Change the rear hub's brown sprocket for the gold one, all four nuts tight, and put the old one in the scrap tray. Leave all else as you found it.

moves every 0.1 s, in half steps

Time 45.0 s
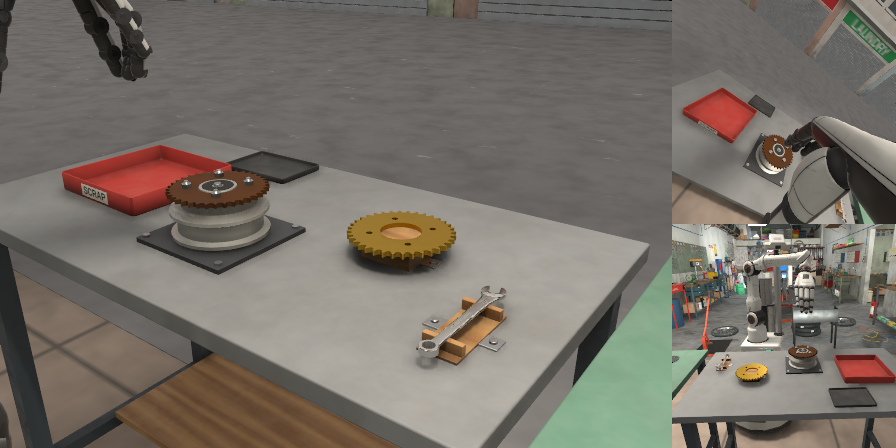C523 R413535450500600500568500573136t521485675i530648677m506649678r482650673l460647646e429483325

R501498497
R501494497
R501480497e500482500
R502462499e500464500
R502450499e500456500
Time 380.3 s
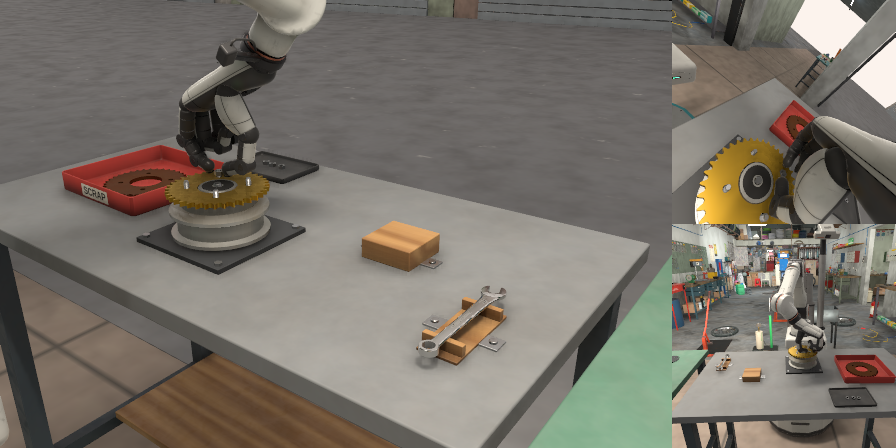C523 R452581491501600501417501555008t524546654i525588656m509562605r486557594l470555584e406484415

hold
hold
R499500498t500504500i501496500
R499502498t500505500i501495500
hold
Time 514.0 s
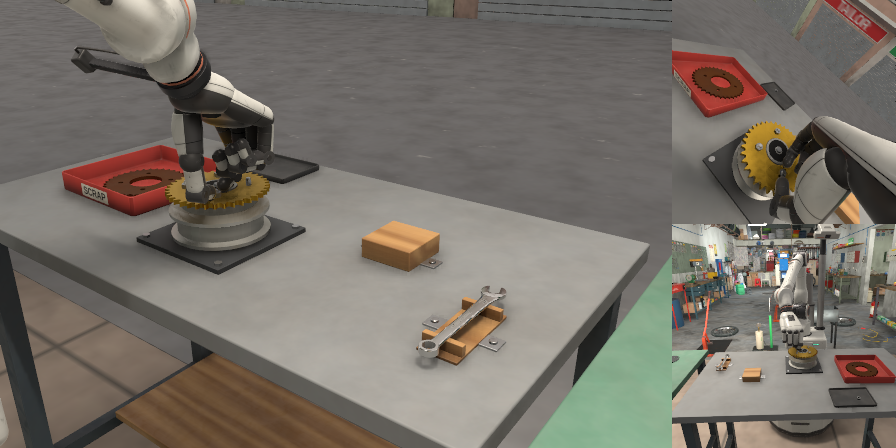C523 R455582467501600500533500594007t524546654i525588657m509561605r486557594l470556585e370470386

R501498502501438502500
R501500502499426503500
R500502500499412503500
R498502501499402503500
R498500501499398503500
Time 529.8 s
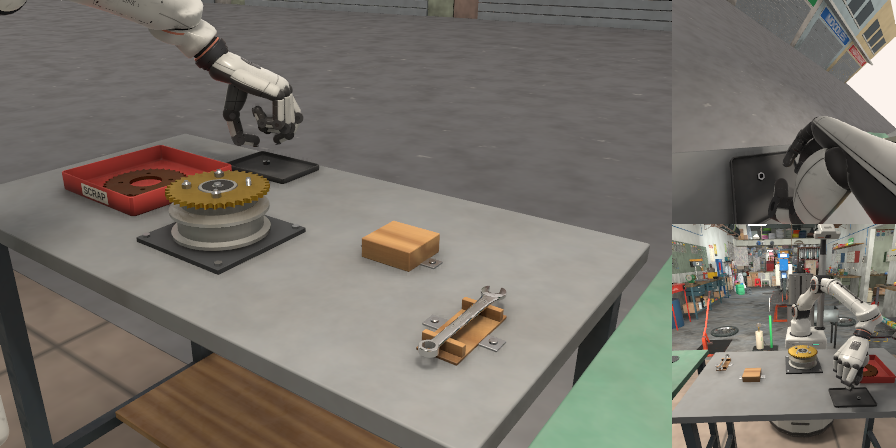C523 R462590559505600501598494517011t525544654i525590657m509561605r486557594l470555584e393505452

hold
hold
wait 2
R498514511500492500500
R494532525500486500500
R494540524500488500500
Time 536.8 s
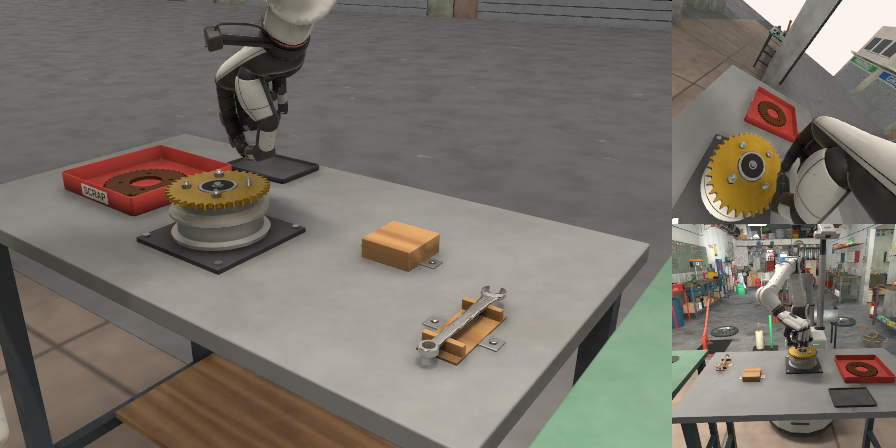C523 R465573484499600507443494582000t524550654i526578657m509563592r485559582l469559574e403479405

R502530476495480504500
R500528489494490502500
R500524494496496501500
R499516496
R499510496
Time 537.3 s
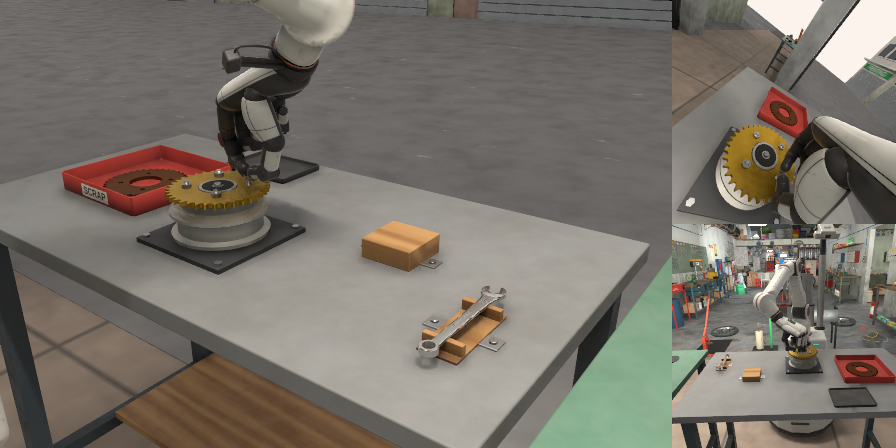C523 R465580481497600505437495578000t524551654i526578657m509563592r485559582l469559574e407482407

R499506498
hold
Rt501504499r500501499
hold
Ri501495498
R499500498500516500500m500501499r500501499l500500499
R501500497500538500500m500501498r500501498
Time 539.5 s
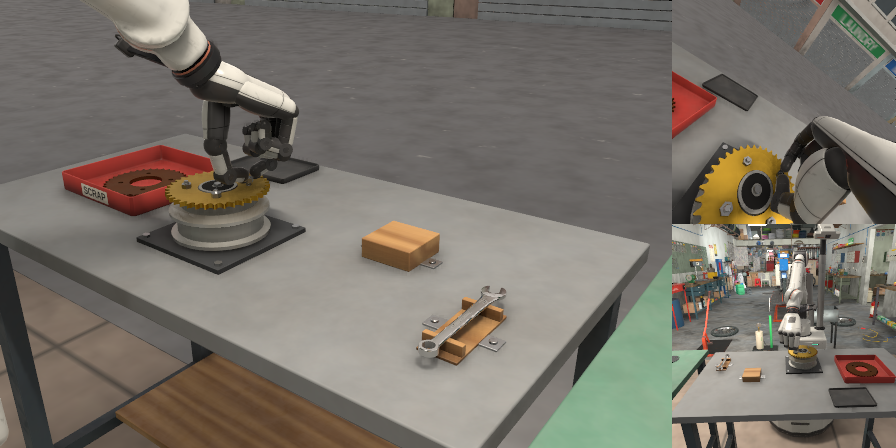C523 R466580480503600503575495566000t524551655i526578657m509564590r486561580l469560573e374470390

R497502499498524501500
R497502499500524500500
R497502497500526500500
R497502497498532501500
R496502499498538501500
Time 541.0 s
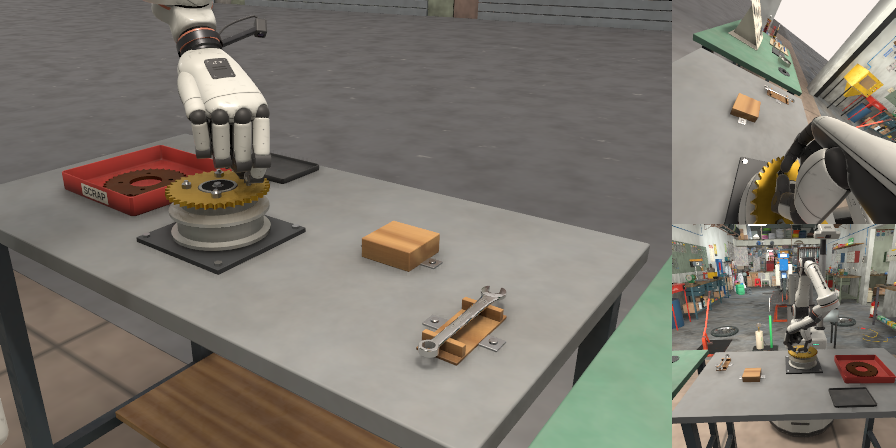C523 R463580479502600499550498413000t524550655i526578657m509564590r486561580l469560573e391481422

R499504504501606502500
R501504504501608502500
R501504504501608504500
R503504503503608503500
R503504503503602501500
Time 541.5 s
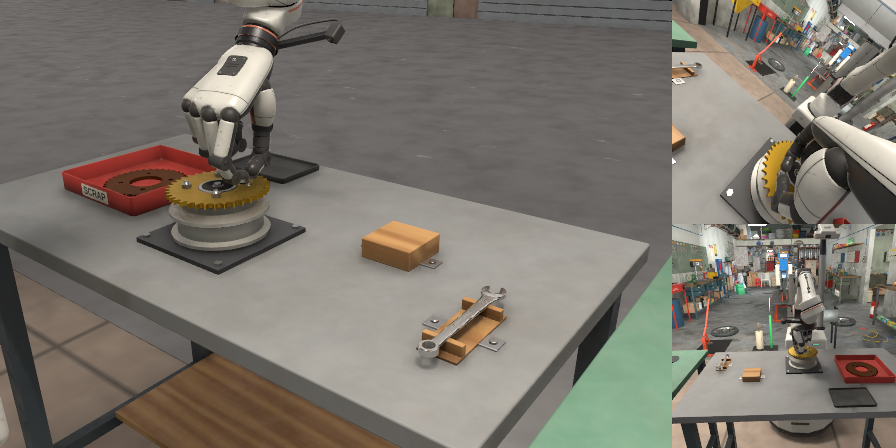C523 R463581480501600500444500417000t524551654i526579657m509564590r486561580l469560573e409496434

R504504501503596501500
R504504499503580501500
R504502499503558501500
R503502497503532501500
hold
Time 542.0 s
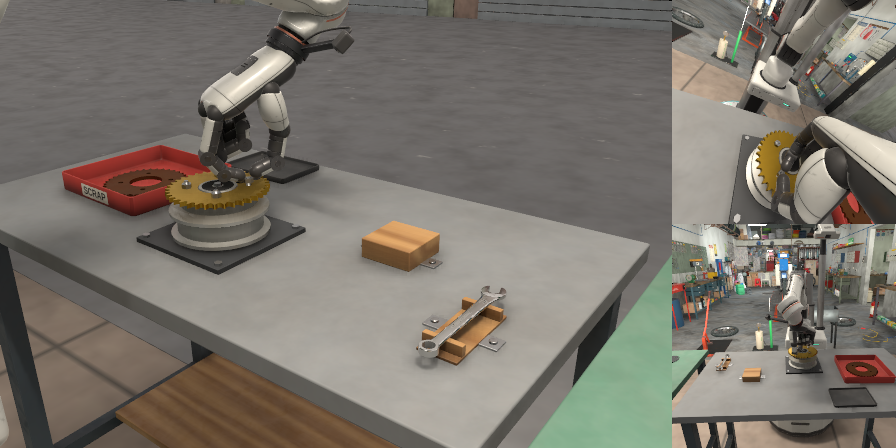C523 R463581481500600500409500459000t524551654i526579657m509564590r486561580l469560573e417499430

hold
Ri501495498m500500499l500500499
Rt500502499i500498499
Rt500499500i500501500m500500501l500500501
R503502497500498500500m500500501l500500501
R501502497t500497500i500502500
R499500498502496499500t500497500i500502500
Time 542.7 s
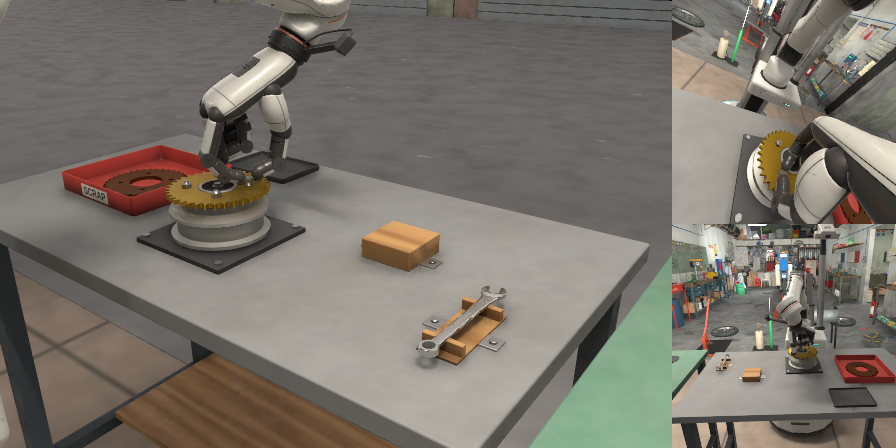C523 R464581481500600500409500458001t524550654i526581657m509564590r486561580l468560573e417499430

R499498498502482499500t500495500i499504500
R497498499500462500500i499508500m500499507r500497504l502497503
R497498497500432500500i499506500m500499508r500496506l501498504
R497498497499408498500i500503500m500500508r500498509l502497507
R497498497497398499500m500500508l501499504
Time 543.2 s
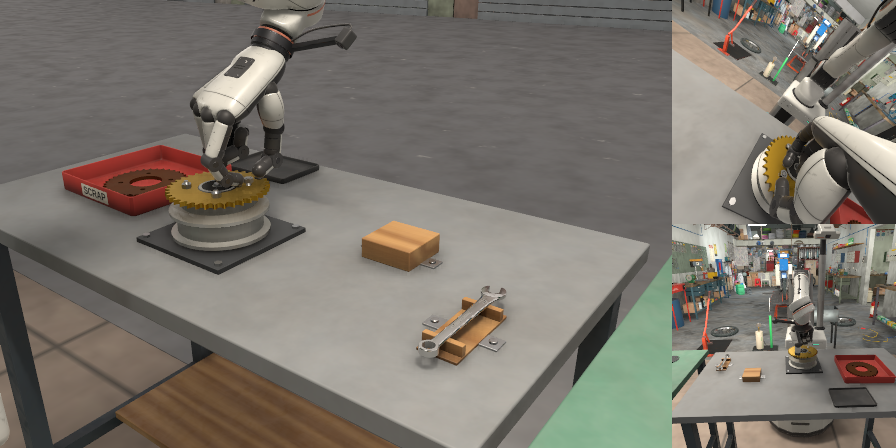C523 R463581480500600502440502420009t524545654i525588657m509563598r486557586l469557577e412497433

R498500494497394499500m500500503r500500503
R500498494497394499500m499500503r500500503l500500502
R498496494497392499500m499500503r500500503
R499496496499392498500m500500503r500500503l500500502
R501496496501394497500r500500503l501500502
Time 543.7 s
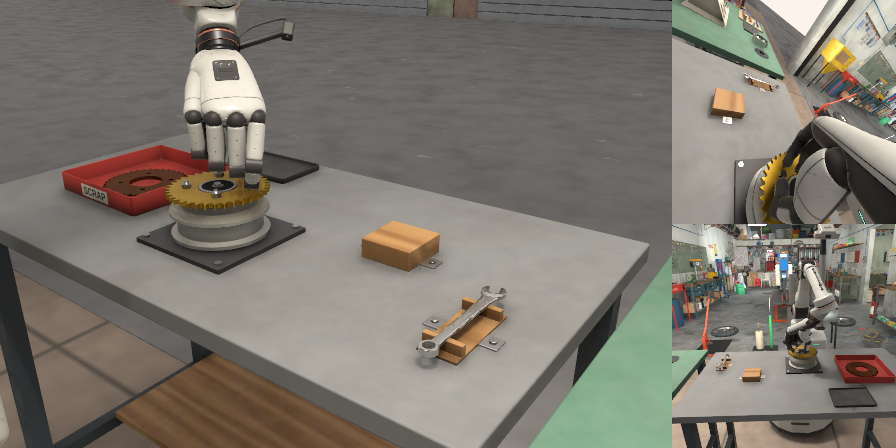C523 R463582480499600501535501406009t524545654i525588657m509562604r486558592l469556582e395484426

R501496497501394497500m500500501r500499502l501500502
R501496497501398496500l501500502
R501496497501402497500
R501496496501404497500
R501496496501406497500
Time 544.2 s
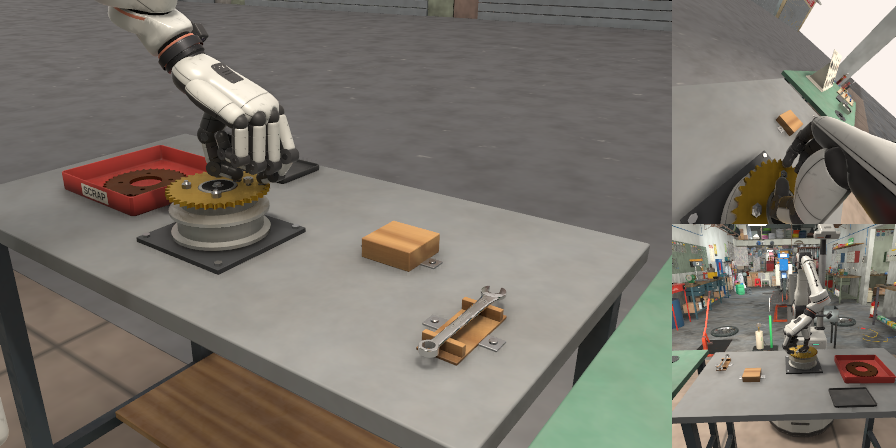C523 R464581479499600499597500476009t524545654i525588657m509562605r486557594l470556584e381473404

R499496498504410499500
R501496497504418499500
R501496497504436499500
R502496499504450499500
R502496499504456501500
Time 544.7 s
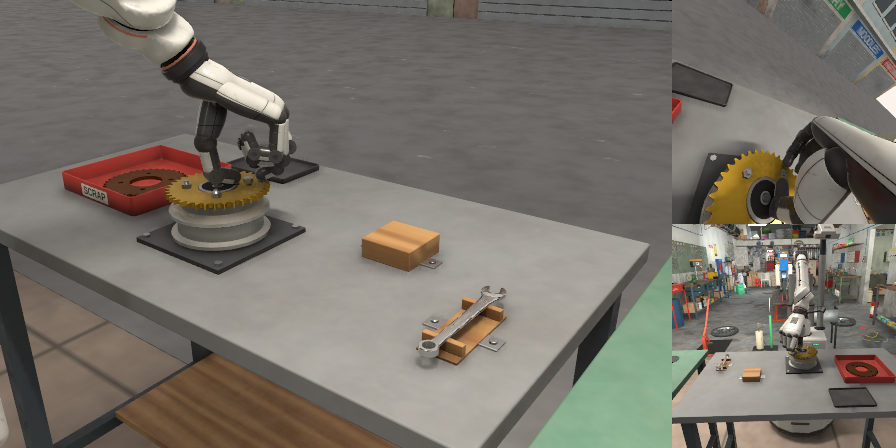C523 R465581480500600499590500544009t524545654i525588657m509562605r486557594l470556584e375470392

R501498497503464501500
R501498497502468499500
R502498499502470499500
R502498499503472501500
R502498499503470501500
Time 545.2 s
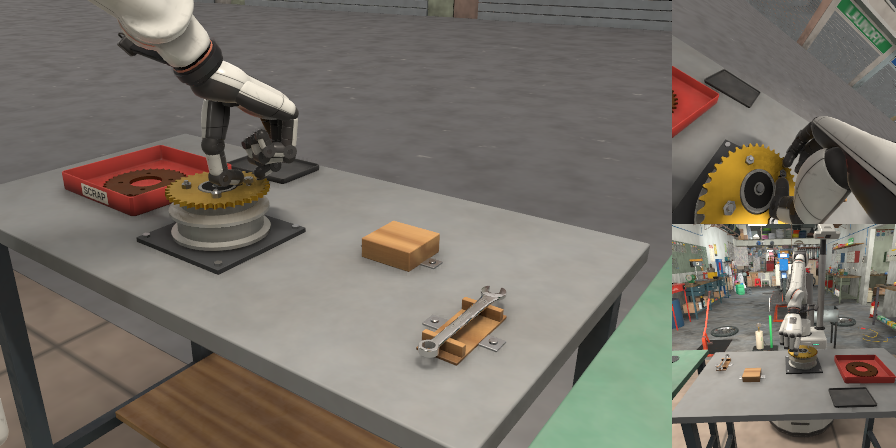C523 R465581480501600499574500568009t524545654i525588657m509562605r486557594l470556584e376470392

R501498497503470501500
R499498498503468501500
R500498500503464501500
R501498502501458502500
R501500502501452502500
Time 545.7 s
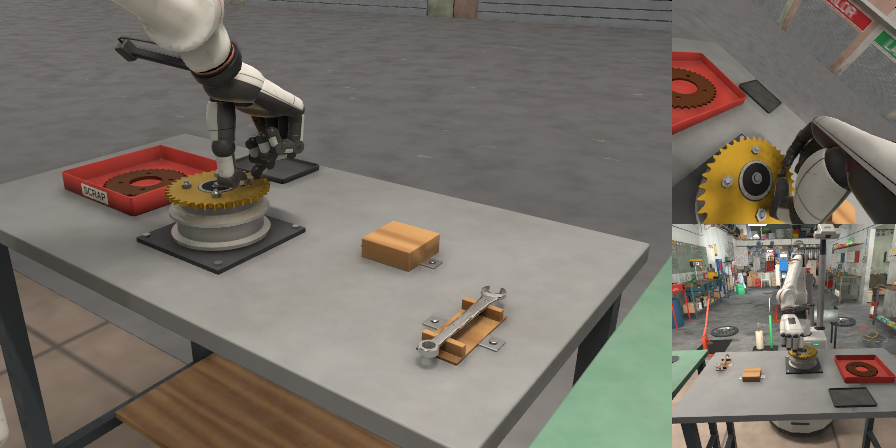C523 R465581480501600499545500590009t524545654i525588657m509562605r486557594l470556584e380471393

R501500502503444501500
R500498500503438501500
R500498500501428502500
R500500500501416502500
R500502500499408504500
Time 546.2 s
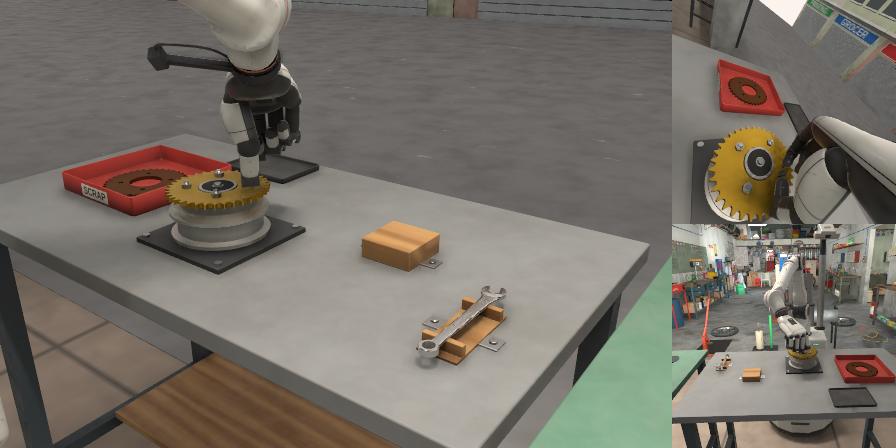C523 R465581481503600501481500598009t524545654i525588657m509562605r486557594l470556584e394475400

R498500501499404504500
R498500501499408504500
R498500501497426503500
R498500501497452503500
R497500499497478503500
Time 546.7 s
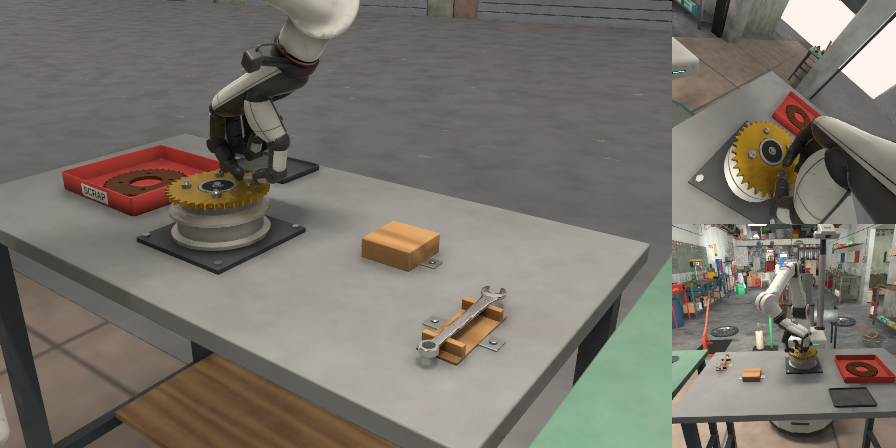C523 R465581481502600502422501563009t524545654i525588657m509562605r486557594l470556584e410485411

hold
hold
hold
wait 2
R497498499
hold
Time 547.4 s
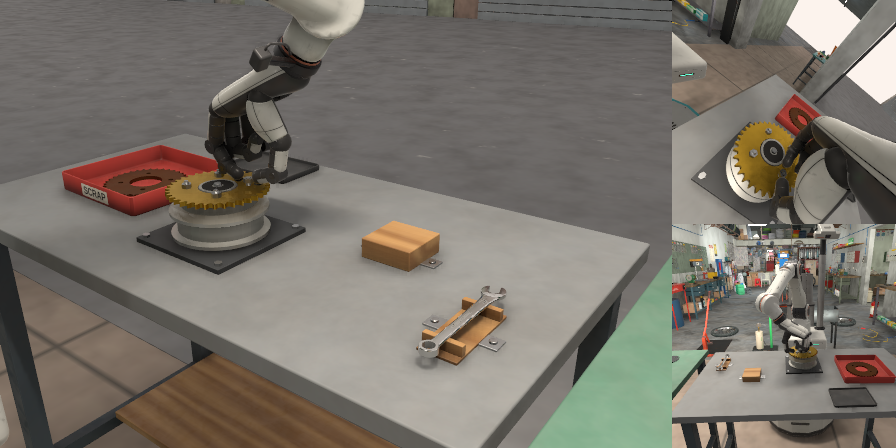C523 R465581481501600501419500559009t524545654i525588657m509562605r486557594l470556584e411486412

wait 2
R499500498t500504501i500495500
R499502498t500505501
R497502499500502500500i500494499
Rt501504500i501494500
Rt501498500m500500501
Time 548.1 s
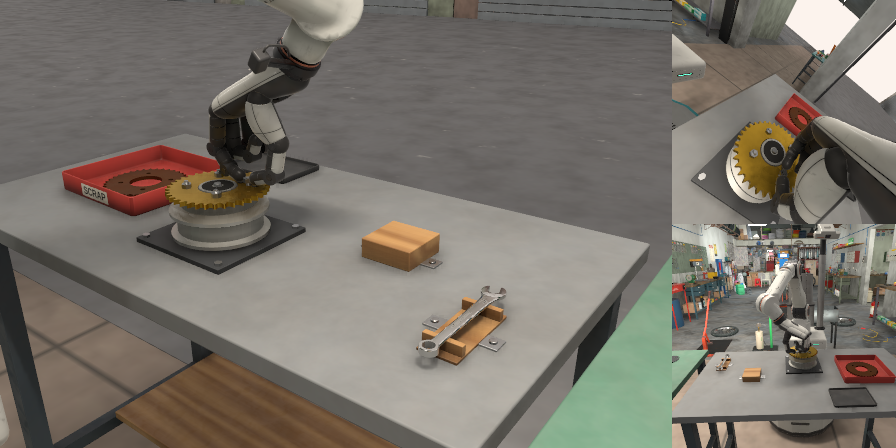C523 R465582481501600500419500559001t524549655i526582657m509562605r486557594l470556584e411486412

R499498498500504500500i501495500
R499498498500520500500t500501499i500499499
R501498497500538500500t500505498i500497498m500500497r500501497l500500498
R502498495502562499500t500507497i500495496m500499495r500500496l501500496
R502498495501584497500t501506497i501495497r500500496
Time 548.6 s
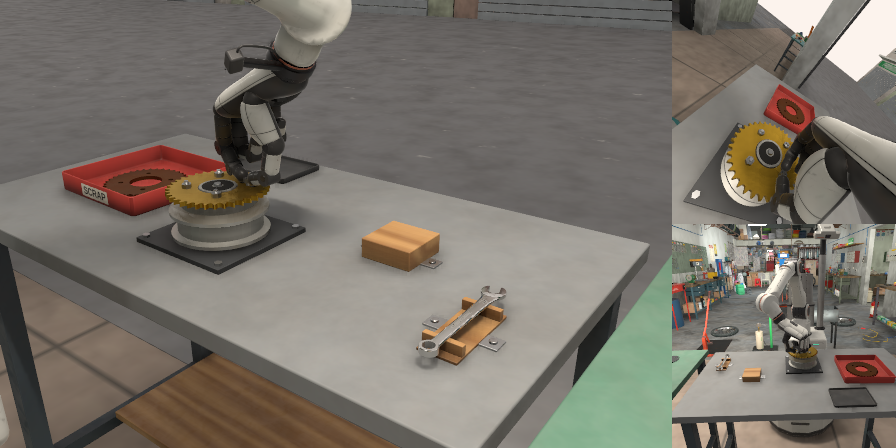C523 R465582481500600500439500579000t524550654i526580656m509562603r486557592l470556582e406482408

R502496495501592497500t501506498i501494497m500500495r500500496l501501496
R501496496503588497500m500500495r500500496l501501496
R500496494503582497500r500500496
R498496494503576497500m500500496r500501496l500501497
R499498496501568496500m500500496r500501496l500501497
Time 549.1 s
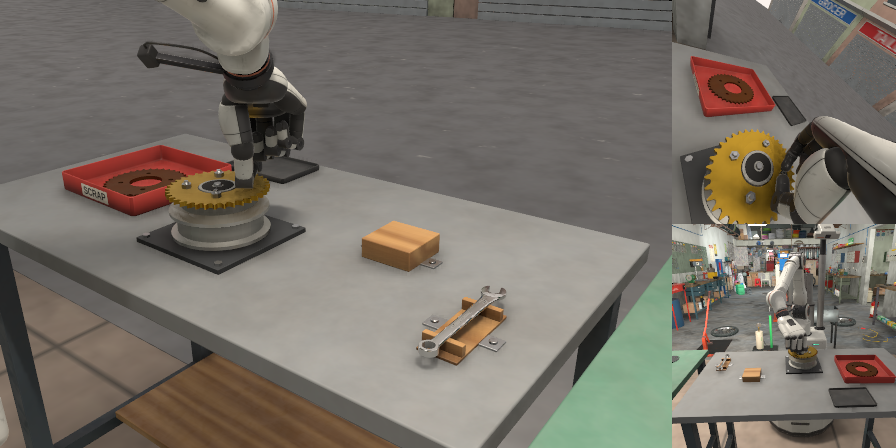C523 R465582480499600500515500599000t524551654i526580656m509561596r486557585l470557577e387473397

R499498496501558496500
R499498496501548496500m500500496r499501496l500501497
R498498494499542498500
R499498496499538498500m500501497r499502498
R499498496499534498500
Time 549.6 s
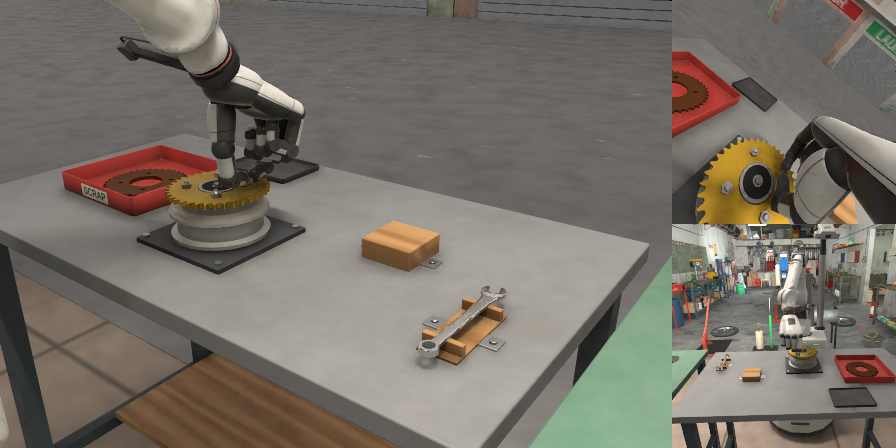C523 R465582480499600500558500582000t525551654i526580656m509562590r486558581l469559573e378471393

R497498497499530498500m500502499r500502499l500501499
R497500497499526498500
R497500497499526498500
R499500496499526498500
R497500497499528498500
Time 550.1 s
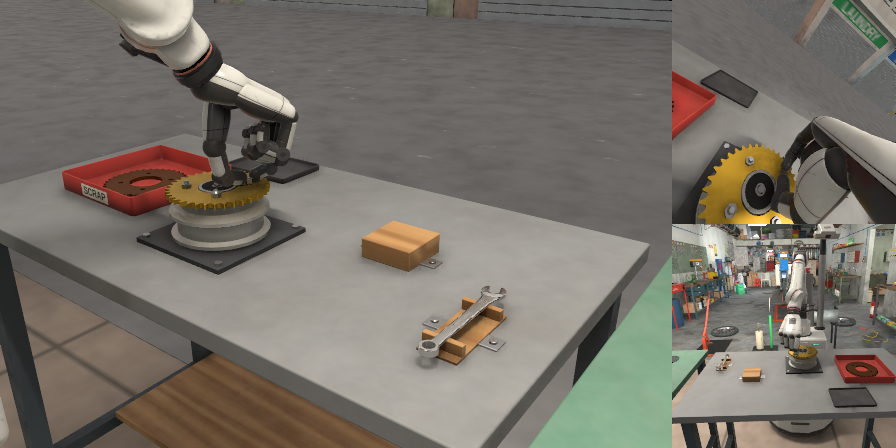C523 R465581480500600501577500563000t524551654i526580656m509564589r486560580l469560572e375470391

R497500497499530498500
R499500496497532499500
R497500497498536501500
R497500497500546500500
R497500497499556498500
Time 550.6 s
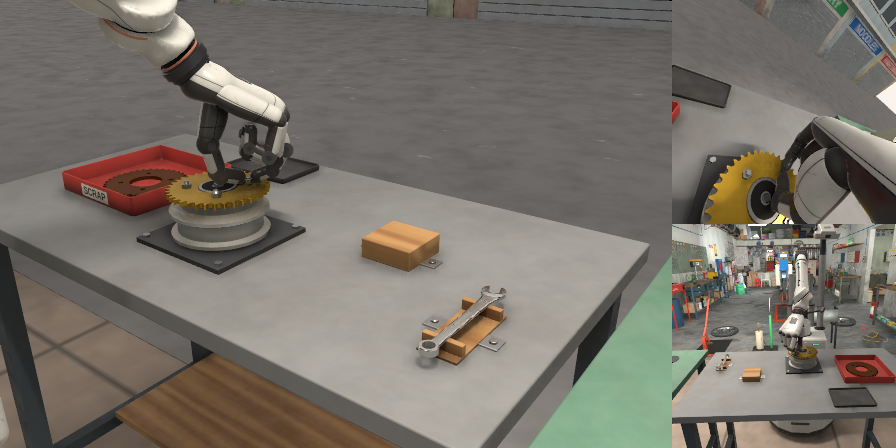C523 R465582480499600502594500534000t524552654i526580656m509564589r486560580l469560572e375470393

R497500497497570499500
R497500499497584499500
R496500499497594499500
R496500499496596499500
R496500499496598501500
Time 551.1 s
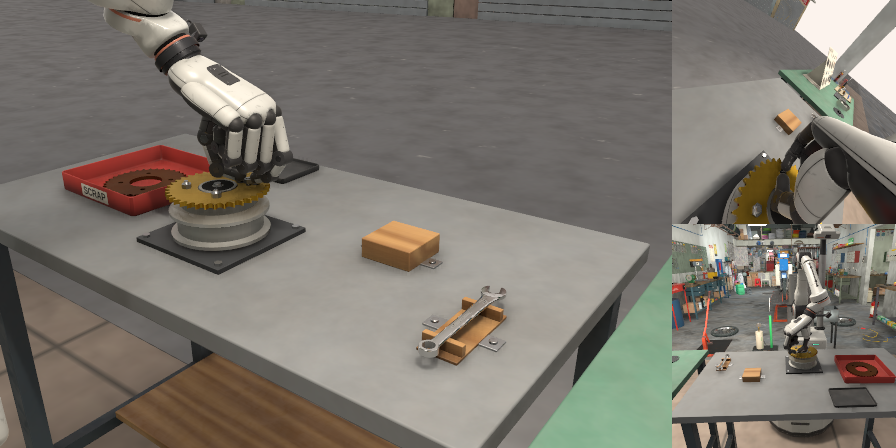C523 R464582479501600502594500465000t525552654i526580657m509564589r486560580l469560572e382474408

R496502501497604503500
R496504501497604503500
R496504501499608503500
R499504503499608503500
R499504503499608503500
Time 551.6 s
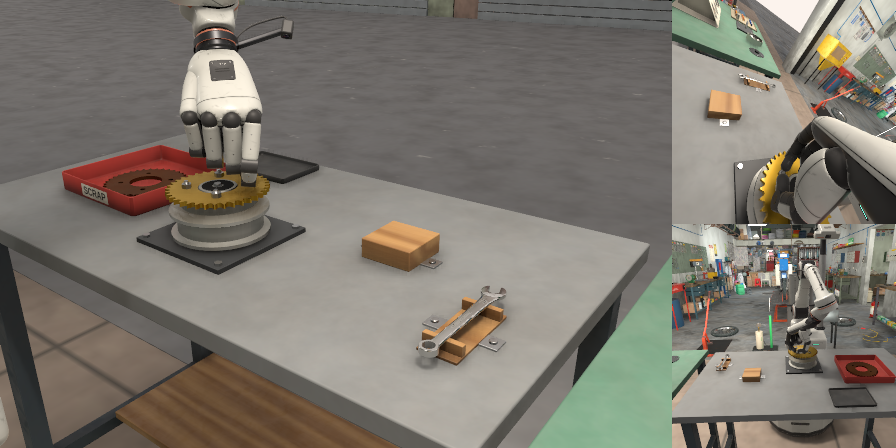C523 R463581480501600501511501401000t524552654i526580657m509564589r486560580l469560572e398487429

R501504502499608504500
R501504502501608504500
R501504502501606502500
R503504501503600501500
R502504499503580503500
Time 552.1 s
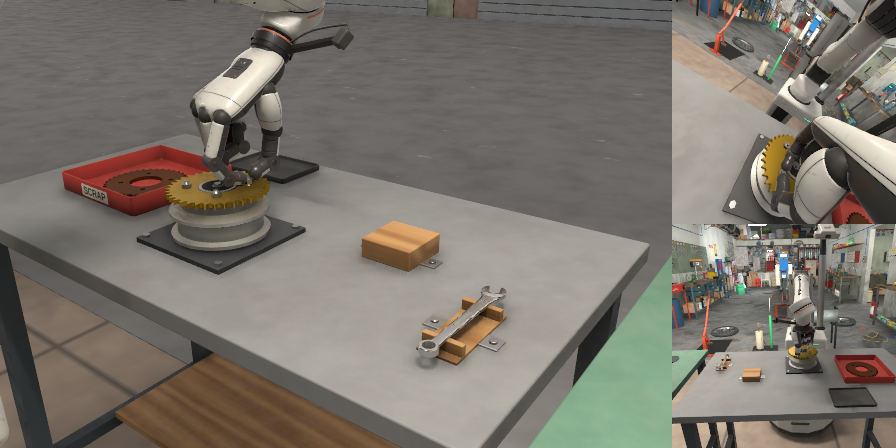C523 R463582481502600499422501438000t525552654i526580656m509564589r486560580l469560572e414499433

R501502497503552503500
R501502497503528503500
hold
R499502498
hold
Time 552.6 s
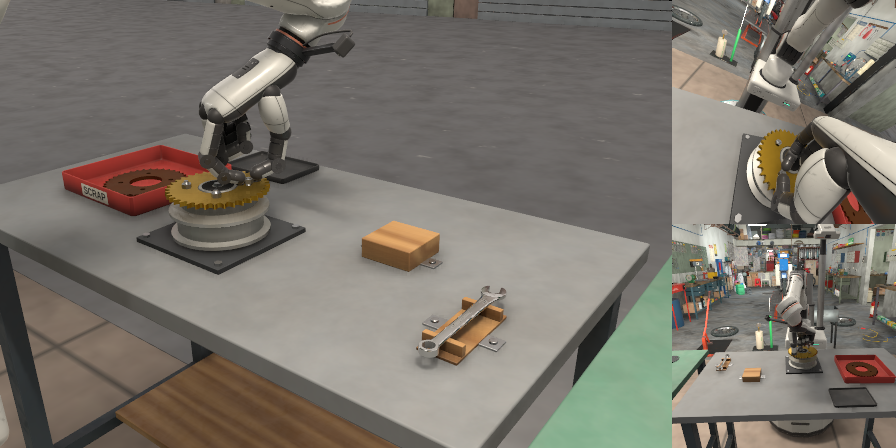C523 R463582481500600500409500459000t524551654i526580656m509564589r486560580l469560572e417499430

Rt500503499i501495498r500501499
R499500498t500501499i500498499r500501500
Rt500499500i500501500r500499500
R499498498500498500500t500499500r500499500
Rt500498500i500502500
Rt500497500i499503500
R499498498502496499500t500495500i499506500m500500502r500500502l500499501
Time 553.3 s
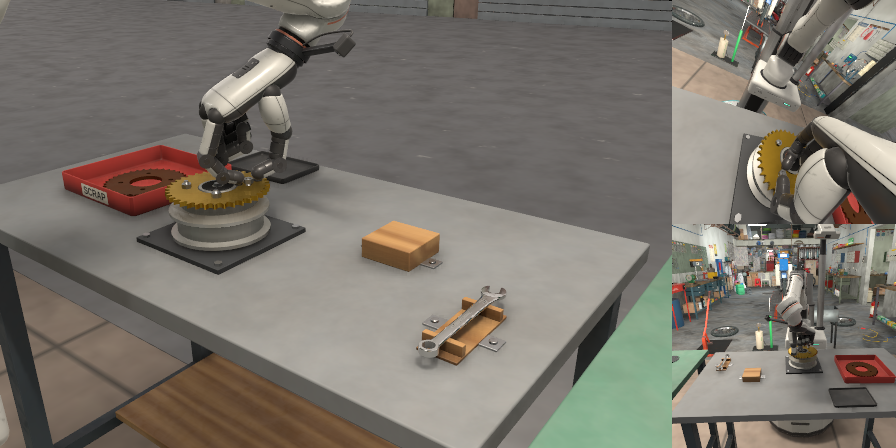C523 R463582481500600500409500458003t524549653i526583656m509564589r486560580l469560572e417499430

R499498498502482499500t500497501m500499508r500497504l501498505
R499498498500466500500m500499508r500498508l502496506
R497500497500438500500m500500509l500499506
R496500495499410498500i500501500m500500504r500499504l500499503
R496498495497396499500m500500503r500500503l500500502
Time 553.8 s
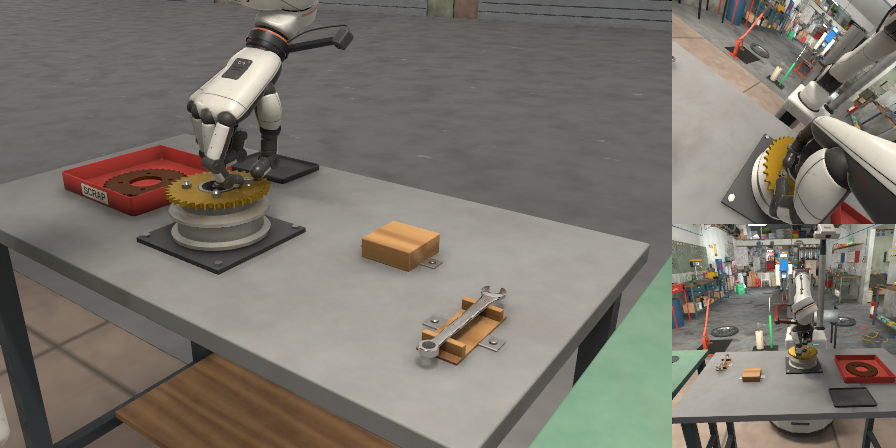C523 R463582481500600502446502416008t524546654i525588657m509563600r486557588l469557579e412497433

R499498496497394499500m500500503r500500503l501500502
R501498496497392499500r500500503l501500502
R500496494497392499500m499500503r500500503l500500502
R501496496499392498500m499500503r500500503l500500502
R501496496501394496500l500500502
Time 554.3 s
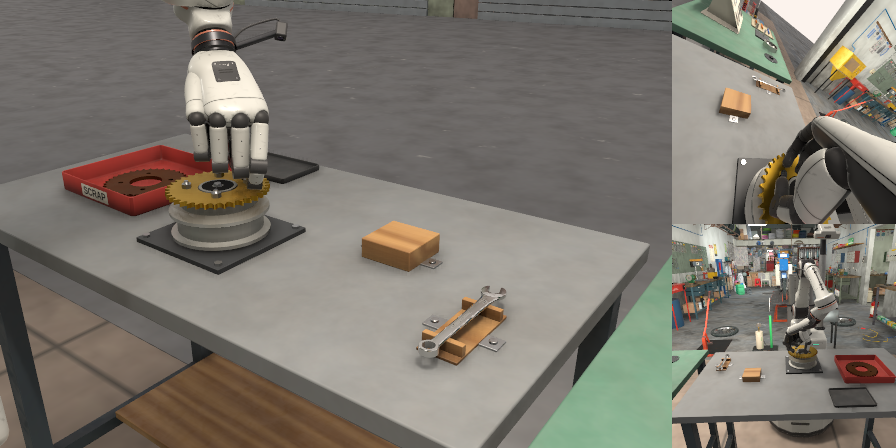C523 R464582480499600501543501410008t524546655i525588657m508562604r486557593l469556582e395484426

R501496496501396496500m500499502l501500502
R501496496499396498500
R501496497499400498500m500500501l501499501
R501496497502406499500l500499501
R499498498504408499500
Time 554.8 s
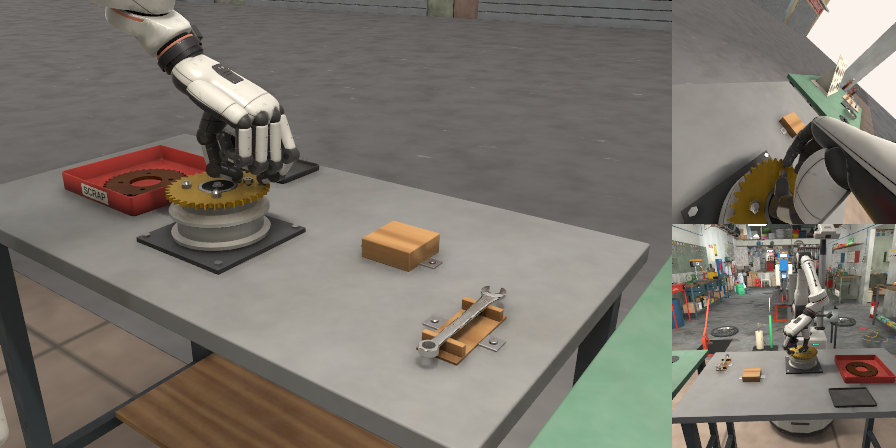C523 R464582480499600499598501483008t524546655i525588657m509562605r486557593l470556584e381473405

R501498497504406499500
R501496497504416499500
R501496497504436499500
R501496497504448499500
R501496497504456501500
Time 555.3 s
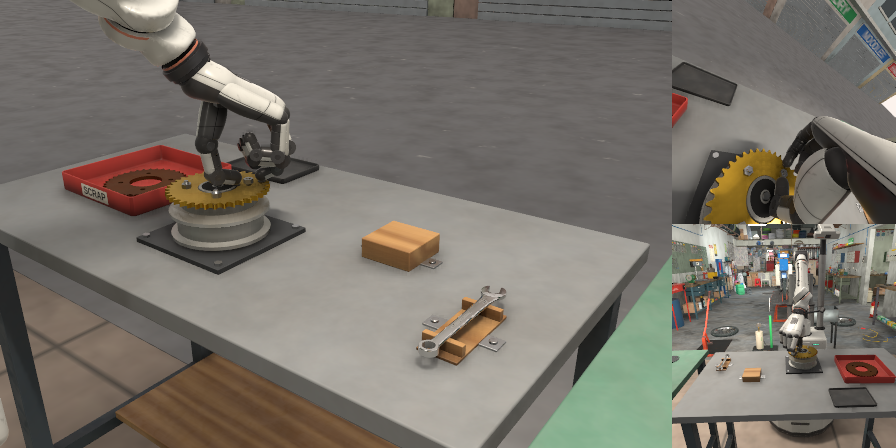C523 R464581480500600499588500548008t524546655i525588657m509562605r486557593l470555585e375470393

R501496497504464501500
R502498499504468499500
R504498499502470499500
R503498497503472501500
R502498499503472501500
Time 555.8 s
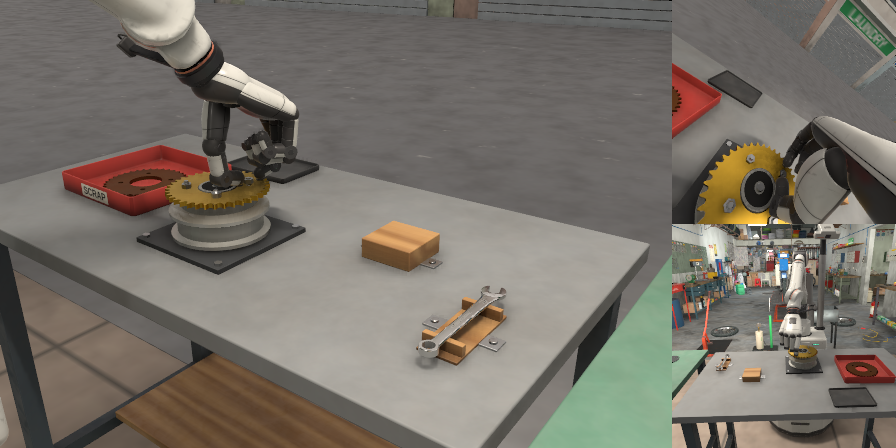C523 R465581480501600500570500571008t524546655i525588657m509562605r486557593l470555585e376470392

R500500500503472501500
R500500500501468502500
R501498497501464502500
R502498499503460501500
R500498500503454501500
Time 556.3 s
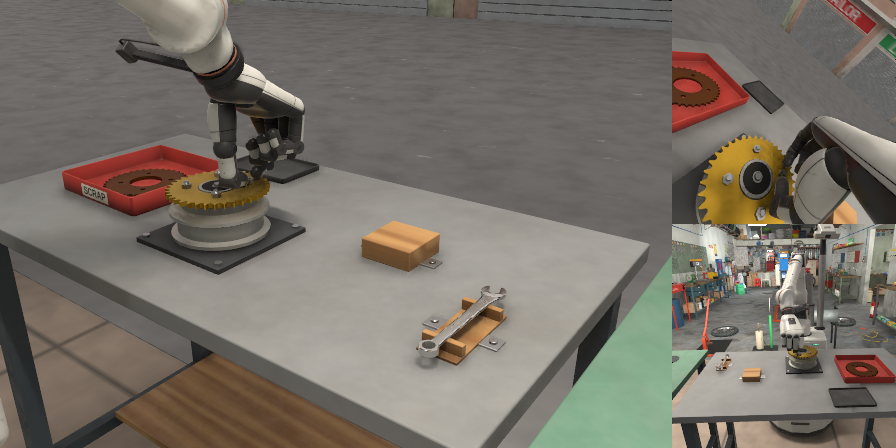C523 R465581480501600500542500591008t524546655i525588657m509562605r486557593l470555585e380471393

R501498502503448501500
R501498502501442502500
R500500500501434502500
R500500500501422502500
R498500501499412504500
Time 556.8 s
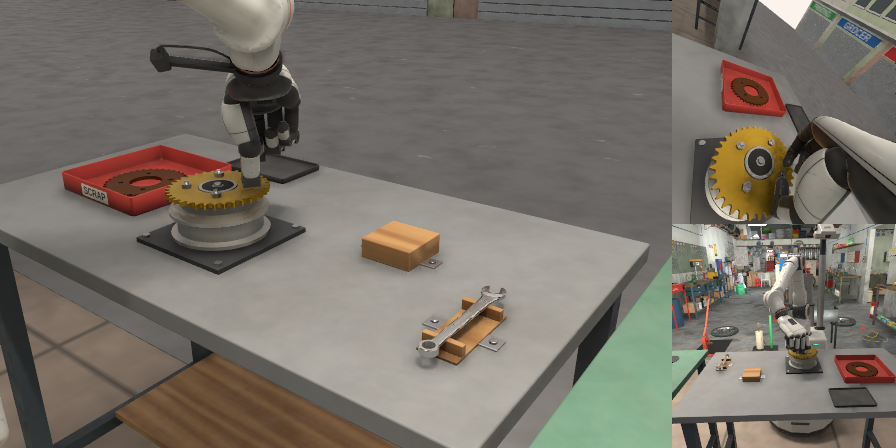C523 R465581481503600501478500597008t524546655i525588657m509562606r486557593l470555585e392474400

R498500501499404504500
R498502501499406504500
R498502501497422503500
R497500499497444503500
R499498498497472503500
